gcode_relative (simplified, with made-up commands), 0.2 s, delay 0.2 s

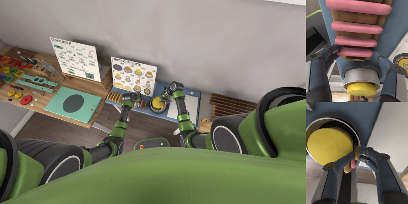R 462 -171 95, 1 -8 -100, -2 -100 8, 5, tips 0 -12 145, 12 10 147, -12 11 147. L 507 44 31, -9 -19 -98, 91 -41 0, 79, tips 0 47 145, 12 -48 147, -12 -50 147. Base. Camera 93 -8 933, 41 -6 -91, -14 -99 0

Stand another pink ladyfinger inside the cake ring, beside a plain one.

T1 G91 G1 X0.3 Y-0.2 Z6.8 A0.0 B0.0 C0.0 S15.8
T1 M100 (thumb) 0.0 -4.7 0.1
T1 M100 (index) 0.0 4.9 0.1
T1 M100 (middle) 0.0 4.5 0.1
T2 G91 G1 X-3.7 Y-1.3 Z20.4 A-5.9 B-11.1 C-1.1 S64.0
